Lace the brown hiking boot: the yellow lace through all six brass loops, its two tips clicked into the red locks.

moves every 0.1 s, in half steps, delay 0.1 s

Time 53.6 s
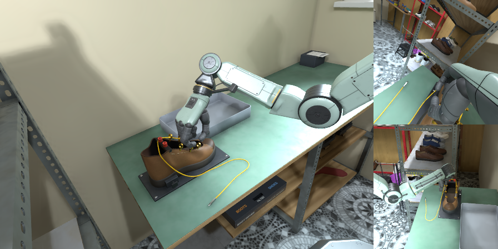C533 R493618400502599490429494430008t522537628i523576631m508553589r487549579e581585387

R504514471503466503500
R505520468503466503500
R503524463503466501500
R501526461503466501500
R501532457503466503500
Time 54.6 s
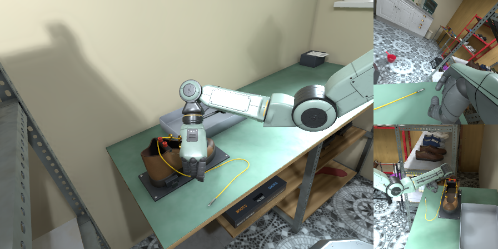C533 R494633378500600496490496401008t522537628i523576631m508553589r487549579e572581379

R501536455503466503500
R501534457503468503500
R501530461503472503500
R501524468503476503500
R501516478501484502500
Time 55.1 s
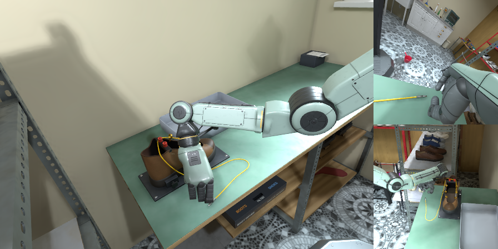C533 R495643366498600499520500402008t522537628i523576631m508553589r487549579e567579373

R500508487501490502500
hold
hold
hold
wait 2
R503504503500498500500
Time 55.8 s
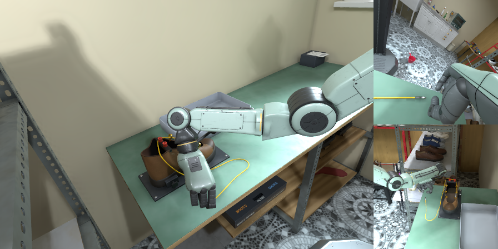C533 R494644364496600500527501404008t522537628i523576631m508553589r487549579e566578371

R507508506500494500500
R512514510500490500500
R516518515500486500500
R522524520498480501500
R523526521499478498500
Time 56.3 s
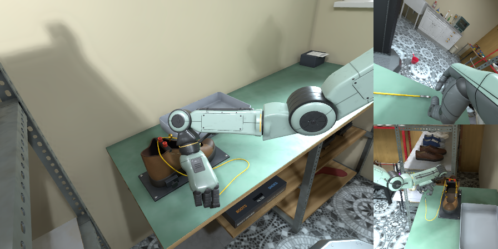C533 R497647366496600499534501406008t522537628i523576631m508553589r487549579e566578371

R520524518499482498500
R513518512500488500500
R509516507500492500500
R505514502500494500500
R501514502
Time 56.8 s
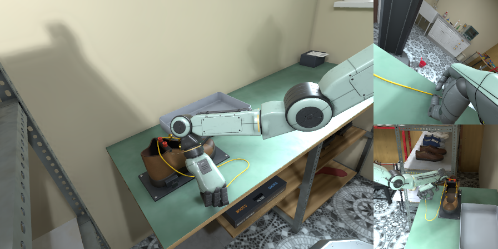C533 R502653370497600498547499412008t522537628i523576631m508553589r487549579e564576373

R500514500
hold
hold
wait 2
Ri500500501
hold
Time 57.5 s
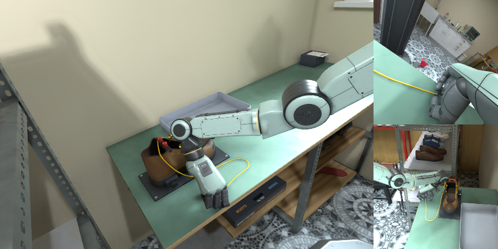C533 R502656371497600498549499413008t522537628i524576630m508553589r487549579e563574373

hold
R500506500
hold
Ri499501502
R499506503
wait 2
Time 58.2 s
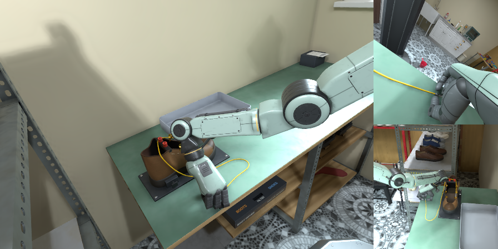C533 R502656371497600498549499413008t522537628i524576630m508553589r487549579e563574373

R500508500i499501502
hold
Ri499501503
hold
Rt500501500i500500502
R500506500t500504500i500496501
R500504500
Ri500496500
Rt500502500i500496500
Rt500502500i500496501
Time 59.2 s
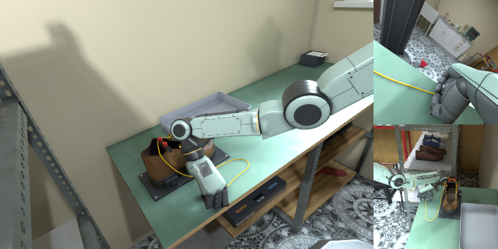C533 R502656370497600498549499413002t522541628i524571630m508553589r487549579e563574373

R500504500t500503500i500496501
Rt500504500i500496501
Rt500504500i500496501
Rt500499500i500500501
Rt500501499i500499499m500500498r500500499
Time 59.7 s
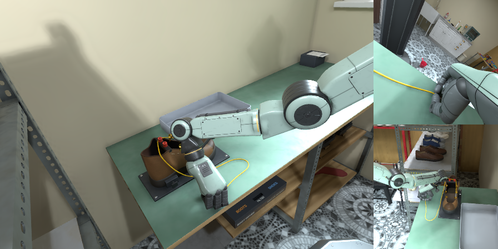C533 R502655370497600498549499413000t522544629i525566630m508553589r487549579e563574373

Rt500502498i500498498m500499496r500500496
Rt501504498i501497499
Rm500500496r500500496
R501498502m500500496r500500497
R501492502i500497499m500500496r500500497
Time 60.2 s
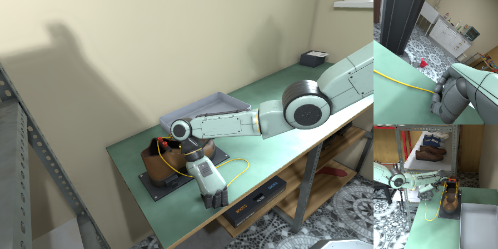C533 R502656370497600498549499413000t523545628i525566630m508552585r487549575e563574373

R500484500m500500496r500501497
R500480500500504500500m500500497r500501497
R500480500500510500500
R498478501500514500500t500503499m500501498r500501498
R500476500500518500500
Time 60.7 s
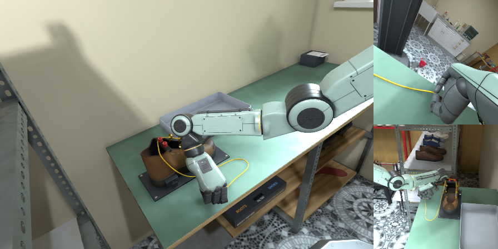C533 R502652371497600498545500411000t523545628i525565630m509552579r487550570e566577373

R501478502500520500500
R500482500500516500500
R500490500500510500500
R500496500
hold
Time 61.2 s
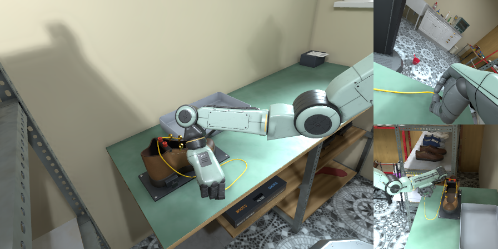C533 R502646371496600499532500405000t522545628i525566630m508553578r487550569e571582373

hold
hold
hold
R500492500500504500500
R498484501499508503500
R496470501500514504500
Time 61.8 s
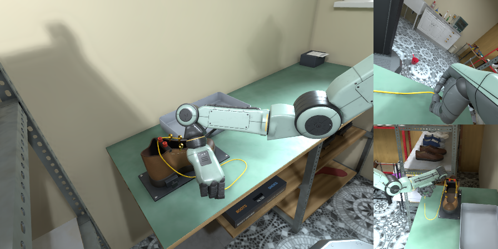C533 R501645371496600499529500404000t522545628i525566630m508553578r487550569e571582373

R494454502498520505500
R491440503496526508500
R491432503496532508500
R491428503496534508500
R491428503495534510500
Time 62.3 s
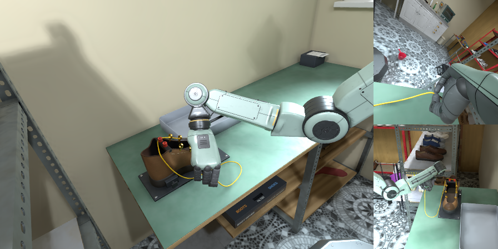C533 R499630371489599498506499400000t522545628i525566630m508553578r487550569e577587373

R489426504495534510500
R489426504495534510500t500502500i501496498
R489426504497534510500
R489426504496534508500
R488426502495534510500
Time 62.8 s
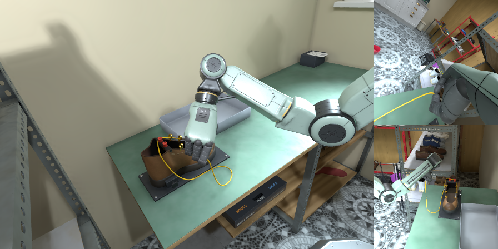C533 R496609372479598501473495404000t522545629i525565630m508553578r487550569e582591374

R488426502495534510500
R489426504497534510500
R489426504497534510500
R488426502495534510500
R490426502495532510500
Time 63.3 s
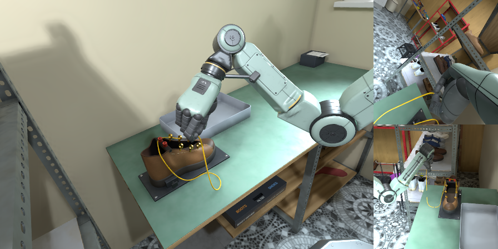C533 R492588374471596505444488418000t522545629i525565630m508553578r487550569e583591374

R490426502497532510500
R487426500497534510500
R487426500497534510500
R488426502497534510500
R488428502497534510500
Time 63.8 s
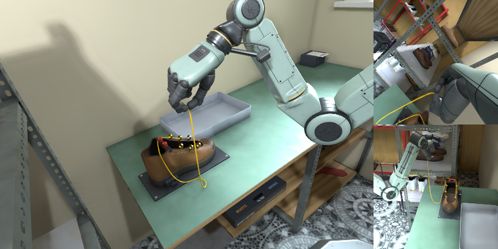C533 R489567374465593512422479441000t522545629i525565630m508553578r487550569e578588373

R488428502497534510500
R487432500497534510500
R486438503498534511500
R485448501498534511500
R484454502497534510500
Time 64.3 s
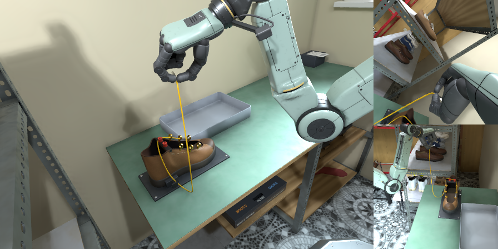C533 R485548376462590521410469470000t522545629i525565630m508553578r487550569e570582369

R482464504499534509500
R480472503499534509500
R478480504497534510500
R478486504497534510500
R476490505499534509500
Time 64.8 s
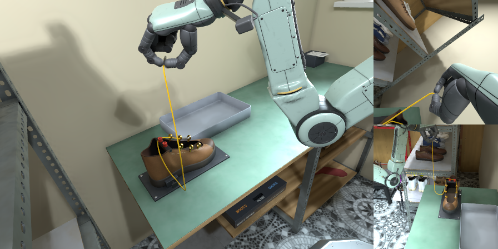C533 R480539377463588530408461502000t522545629i525565630m508553578r487550569e564578361

R476492505499534509500
R476492505500534511500
R475492503500534511500
R475492503497534510500
R476492505497534510500
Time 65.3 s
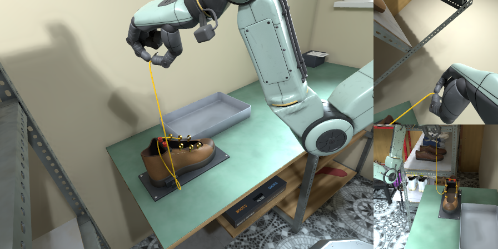C533 R473537379467586540418453532000t522545629i525565630m508553578r487550569e562576352

R476492505497534510500
R476494505497534510500
R476498505496534508500
R476510505496532506500
R478534504490530502500
